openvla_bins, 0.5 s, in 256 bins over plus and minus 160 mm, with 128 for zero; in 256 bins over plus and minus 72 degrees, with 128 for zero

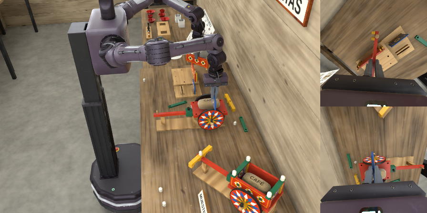R 263 -51 1494, 5 78 62, -100 8 -2, 5. L 235 -316 1945, 5 78 62, -66 49 -57, 7. Base. Camera 1153, -5 -78 -62

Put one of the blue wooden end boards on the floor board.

128 129 127 128 128 128 0 128 128 127 128 128 128 1 200 54 129
